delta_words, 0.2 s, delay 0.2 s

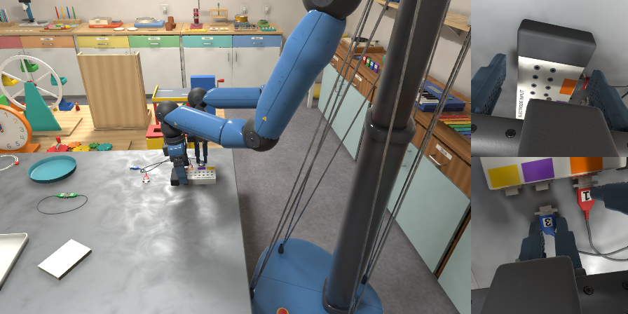R -117 659 1009, 3 97 -25, -99 1 -10, 16. L -168 647 915, 15 99 1, -8 0 100, 94. Base. Camera 681, 1 54 84, 100 -1 0

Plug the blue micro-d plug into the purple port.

R down 4 near 5 tipaway 0 close 16 L down 5 tipaway 0 B500500500
